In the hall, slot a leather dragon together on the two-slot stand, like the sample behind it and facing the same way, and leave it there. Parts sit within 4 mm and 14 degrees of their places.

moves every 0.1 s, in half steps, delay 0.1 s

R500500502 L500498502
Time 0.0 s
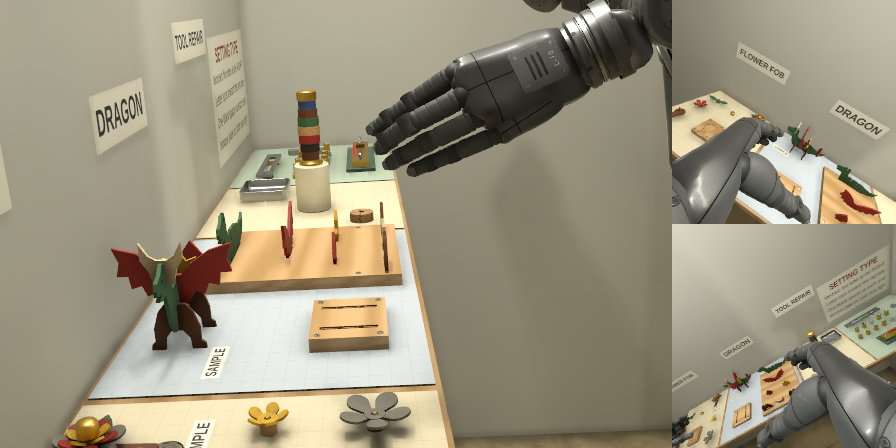C516 R561486533455545423417508554096t515488623i521606624m504606625r487607622l472604602e595494627 L516525423447551568578496563096t515512623i521394624m504394625r487393622l472396602e599569402

B501495505
B503483518
B506467535
B508453548
B510446554
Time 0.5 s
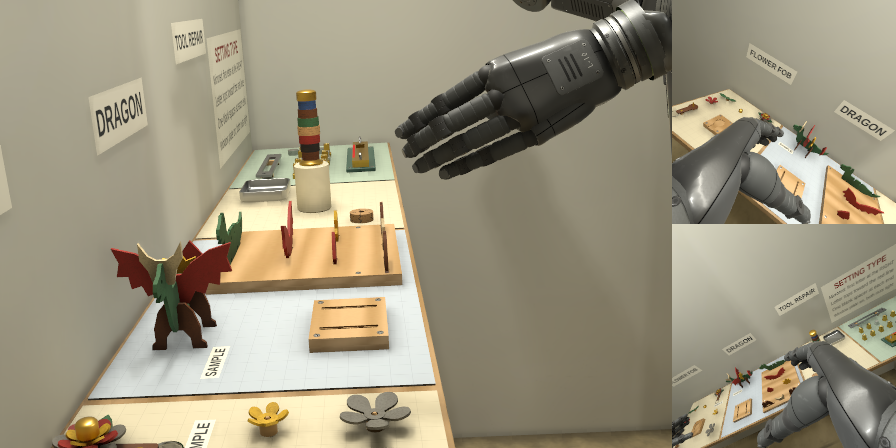C516 R562487536460546421413508549096t515488623i521606624m504606625r487607622l472604602e592495632 L524525423443550565573496568096t515512623i521394624m504394625r487393622l472396602e606569407

B509448552
B508456545
B505471531
B503488514
hold
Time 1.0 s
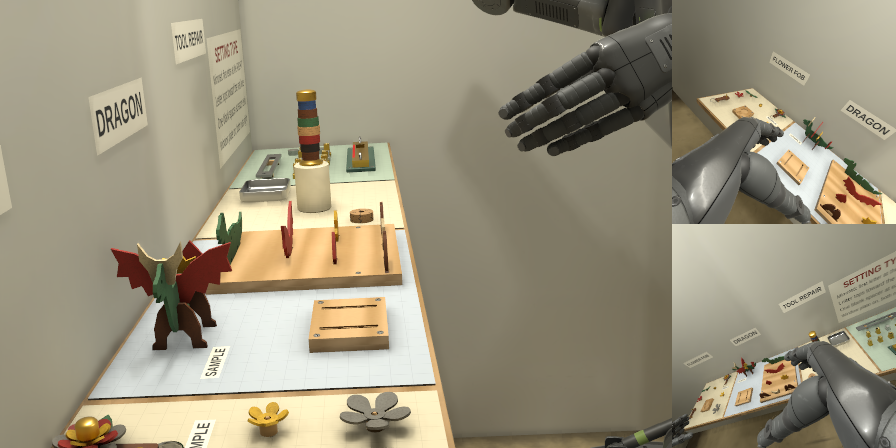C516 R563487550473545415406509534096t515488623i521606624m504606625r487607622l472604602e575494647 L544524432433551555562497579096t515512623i521394624m504394625r487393622l472396602e629569429

R499498490
R500498500
hold
hold
hold
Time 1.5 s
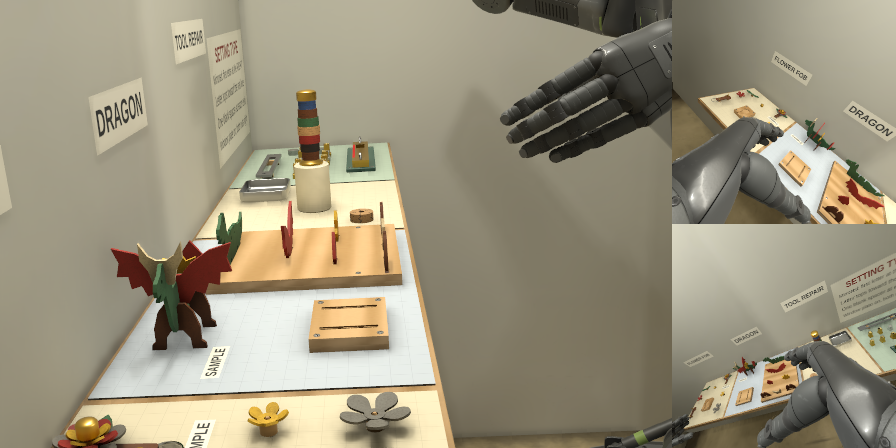C516 R563486548472545415407508535096t515488623i521606624m504606625r487607622l472604602e576494648 L543525431434551555562496578096t515512623i521394624m504394625r487393622l472396602e629569428

hold
hold
hold
hold
hold
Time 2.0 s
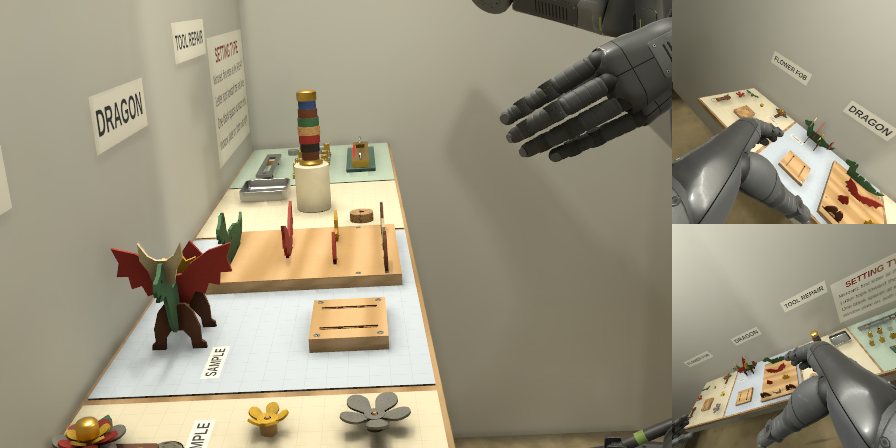C516 R563486548473545415407508535096t515488623i521606624m504606625r487607622l472604602e576494647 L543525430434551555562496578096t515512623i521394624m504394625r487393622l472396602e629569428

Li501500500r500508501l500501501
Li502500500m501500500r500538496l502520507
Lm502500500r502562471l505552498
Li502500500r503552451l507561471
Lr503524452l505539452
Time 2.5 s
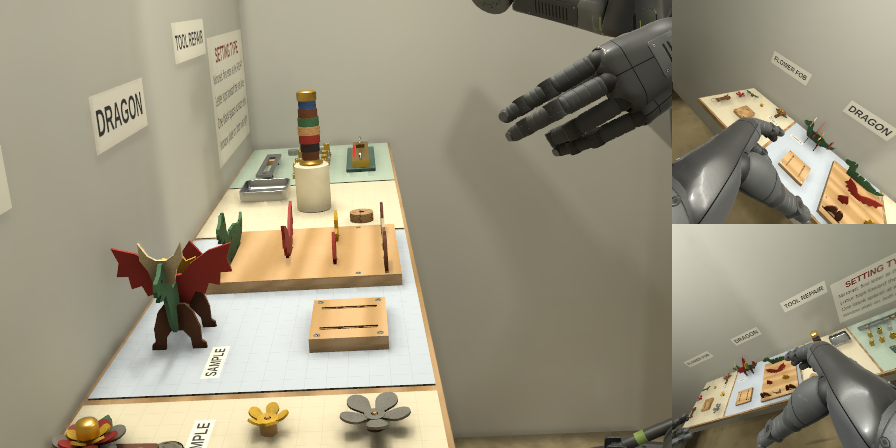C516 R563486548473545415407508535096t515488623i521606624m504606625r487607622l472604602e576494647 L543525430434551555562496578096t515512623i523395624m505394625r488449604l475437606e629569428

Lr501504474l502512465
Ll500499484
Lr500500498
L493500505502502500500t500495501i500509501m500506500r500500499l500499497
R499500506 L487504511504508502500t500489501i500514501m500511500
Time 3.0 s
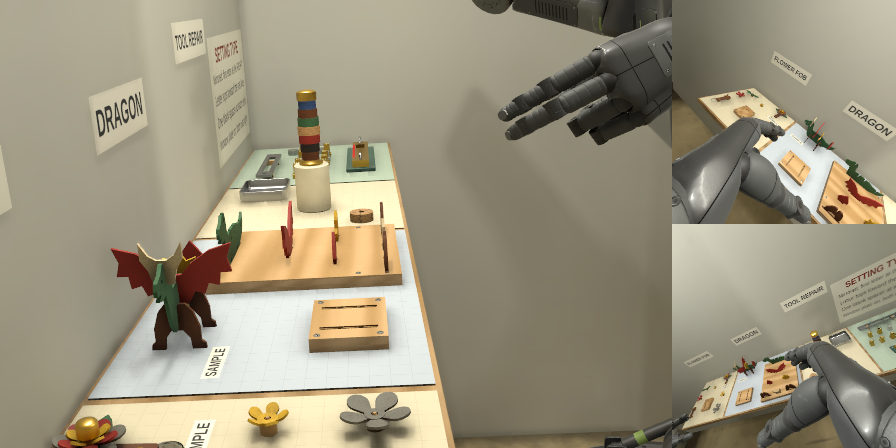C516 R563486548473545415407508535096t515488623i521606624m504606625r487607622l472604602e576494647 L543525431434551555562496578096t515512623i524395625m506394625r490460567l478461561e629569428

R501500508 L472512523509518507500t500489501i500513500m500512500
R501500512 L454522540513530509500t500487500i500511500m500512500
R500498516 L436526556513542509500t500488500i500512500m500512500
R502498520 L425528569511552509500t500488500i500512500m500512500
R504498522 L418526582505556507500t500488500i500512500m500512500
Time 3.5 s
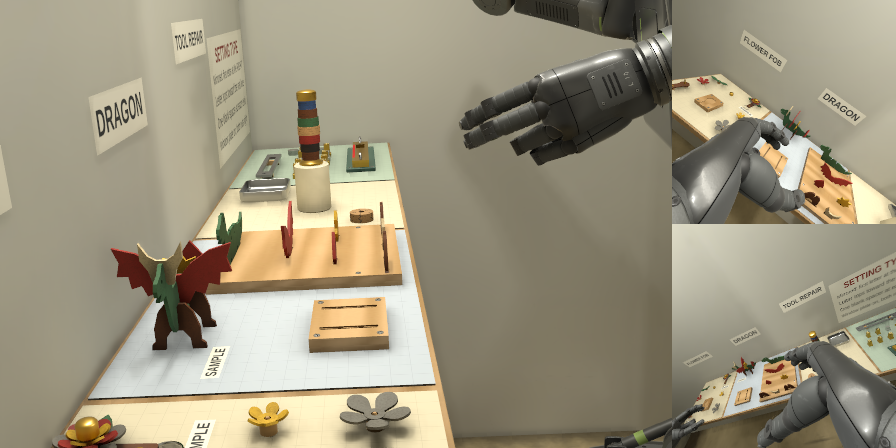C516 R564486551473545415407508535096t515488623i521606624m504606625r487607622l472604602e578496650 L531530442451540578583494555058t515491624i524420625m506416625r490460566l478461560e622572430

R504500524 L413522592498558502500t500489500i500512500m500512500
R503500526 L410520598488556497500t500490500i500512500m500512500
R503500526 L412518602480552494500t500491500i500511500m500512500
R505498527 L420514599471546491500t500490500i500506500m500507500
R505498527 L433510588461538492500t500491500i500503500m500505500
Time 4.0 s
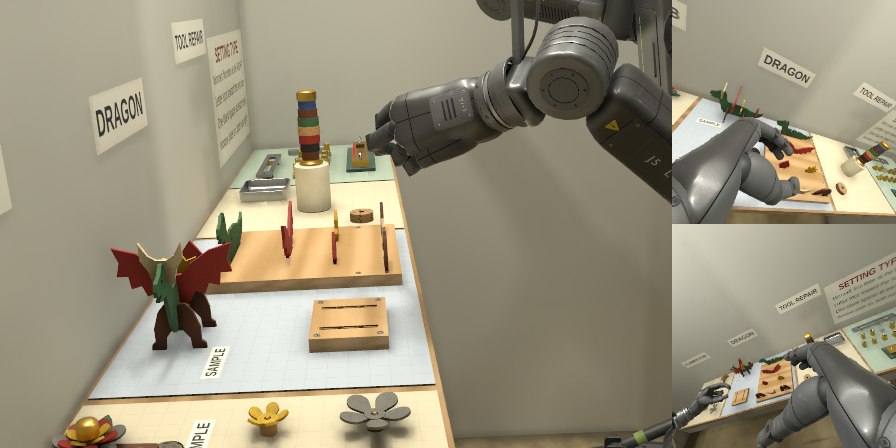C516 R565487557473545415407508535096t515488623i521606624m504606625r487607622l472604602e582499656 L511536467493550587599494511025t515475624i524437626m506434625r490460566l478461560e601558420

R508498525 L451502570454528495500t500498499i499503499m500503499
R506500523 L471492551450520501500t501488496i499508498m500509497r500500498l501500498
R506498519 L488486537447514507500t500499500i500501500m501500500r500499500l501500500
R506498517 L505488529444512513500t500492498i500503499m500503499r500500499l500500499e475400486
R505498513 L518494524444510515500t499506502i500496501m500498502r500500501l500500501e476454500
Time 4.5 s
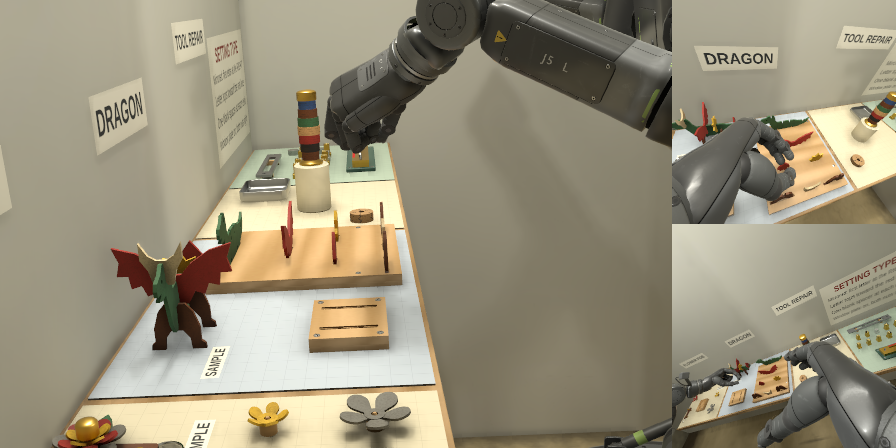C516 R566487562473545415407508535096t515488623i521606624m504606625r487607622l472604602e586501659 L504537478507579561600495496012t515467623i523441625m506439624r490460565l479461559e589531412

R503498510 L524504522444510517500t500501500i500498500m500500501e469496511
L522516520444508517500t500503502i500496501m500498501
L516530518442506514500
R502500502 L509540515443504512500
L501546512441500508500
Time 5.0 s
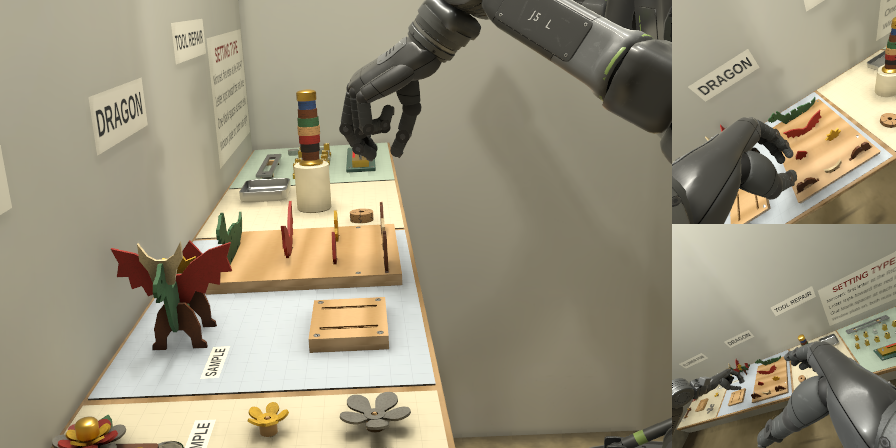C516 R566486563473545415407508535096t515488623i521606624m504606625r487607622l472604602e587502661 L508542481498599515599504488016t515469625i523438625m506438625r490460566l479461560e580528415

L495548510441496506500
L491550509441494504500
L493550507441492502500
L495546508442490500500
L499542508446490499500e447514553
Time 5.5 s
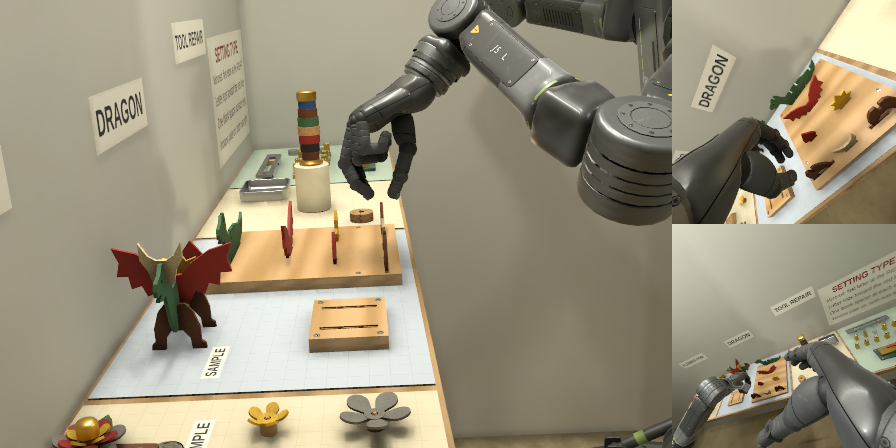C516 R566487563473545415407508535096t515488623i521606624m504606625r487607622l472604602e587502661 L506556481495591460600501492016t515468625i523438625m506438625r490460566l479461560e561539430

L501538508456492500500e456482534
L504538504468494501500e468456515
L504546500482496500500e485470505
L504554498
L502546498500500500500
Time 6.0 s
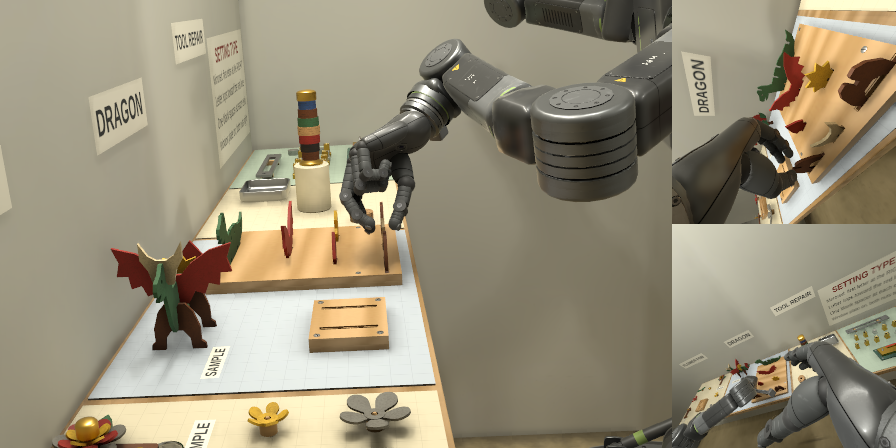C516 R566487563473545415407509535096t515488623i521606624m504606625r487607622l472604602e587502661 L506567481498579438600500497016t515468625i523438625m506438625r490460566l479461560e555535435

L502528500
L502512500
hold
hold
hold
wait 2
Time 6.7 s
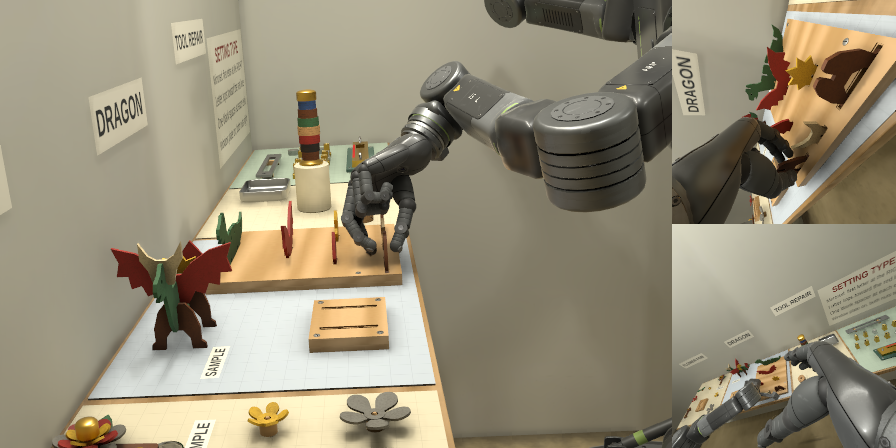C516 R566487563473545415407509535096t515488623i521606624m504606625r487607622l472604602e587502661 L506571481498579438600500496016t515468625i523438625m506438625r490460566l479461560e556536435

R504496500 L504496500
hold
hold
L502496502
hold
Lt500498500m500501500
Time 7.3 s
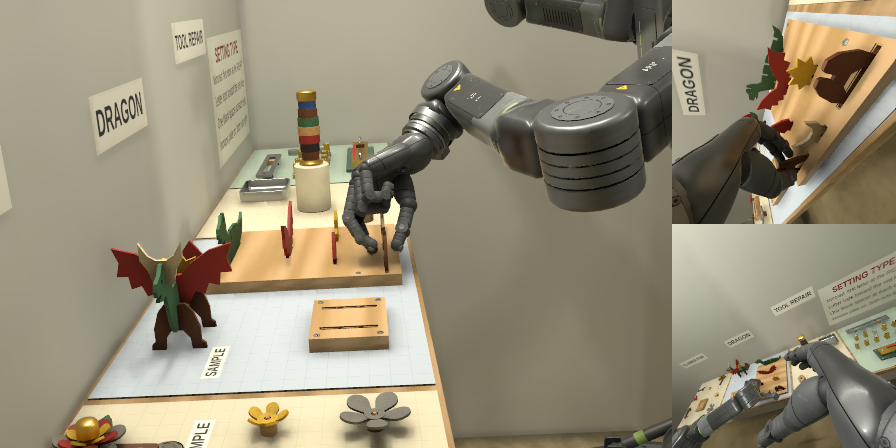C516 R566486563473545415407509535096t515488623i521606624m504606625r487607622l472604602e587502661 L507571481498579439600500496016t515468625i523438625m506438625r490460566l479461560e556536435

L502498498t500493500i500505500m500505500
L502498496
Lt500494500i500505500m500505500
L502496498t500494500i500505500m500505500
Li500505500m500505500
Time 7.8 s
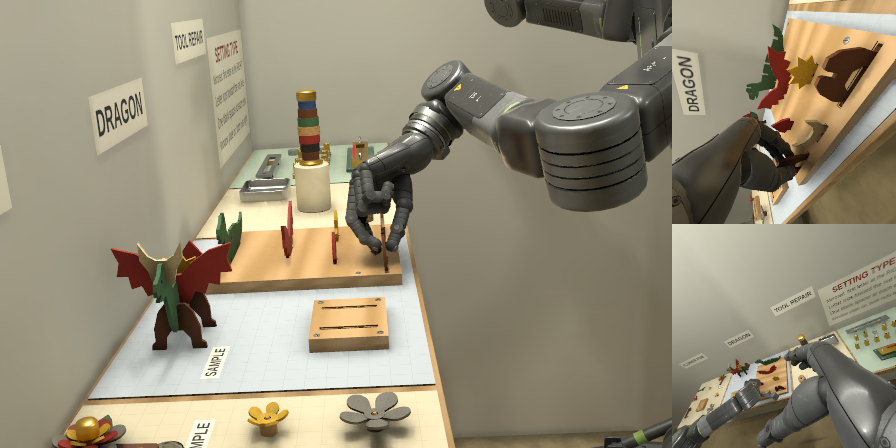C516 R566486563473545415407509535096t515488623i521606624m504606625r487607622l472604602e587502661 L507571481498579438600500496002t515461625i524444626m506444626r490460566l479461560e556536434

L502498500500498500500t500498499i500506499m500501499
Lt500492497i499503499m500503498l500500499
Lt501483493i499505497m500506496r500500497l500500498
L502490500t503476490i498509496m499510495l500500497
L502480500r500500497l501500497
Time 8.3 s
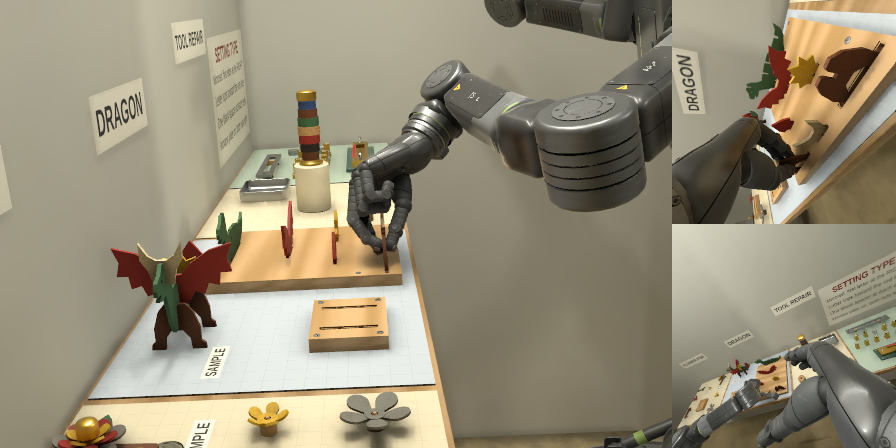C516 R566486563473545415407509535096t515488623i521606624m504606625r487607622l472604602e587502661 L507571481498579438600500497000t515459624i524445625m506445625r490460564l479460558e556536435

L500474498498504500500i497510496r500500497
L501474492498510500500r500500497l501499498
L498476482498520496500i497511495r500500497l500500498
R504498500 L497480470499532494500
L494484457497546492500r500499497l500500498
